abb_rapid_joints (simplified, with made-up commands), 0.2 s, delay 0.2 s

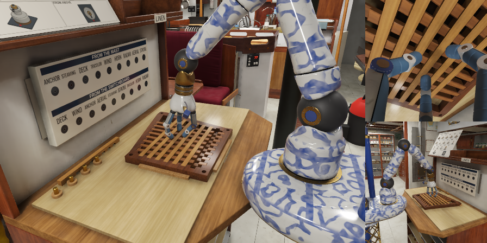R joints 29 21 26 119 -13 37 5, 470 -42 69, 10 0 -99, 99 1 10, 43, tips 0 -15 147, 32 20 146, -30 17 147. Torso joints 549. Base. Camera 143 676 487, 37 -83 -43, -92 -39 -2
MoveAbsJ [28.6,20.6,25.7,119.3,-13.5,36.8,5.0], v10, fine, tool0;
g_MoveTo 42.5;
Set_thumb [0.0,-15.4,146.8];
Set_index [32.5,19.9,145.7];
Set_middle [-30.1,16.6,146.5];
Set_torso [549.0];
Set_base [0.0,0.0,0.0];

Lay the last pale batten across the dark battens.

MoveAbsJ [23.4,29.1,23.2,103.4,-16.6,38.2,7.5], v400, fine, tool0;
g_MoveTo 41.9;
Set_index [31.0,18.5,146.5];
Set_middle [-30.3,16.9,146.5];
Set_base [-0.1,-0.1,0.0];
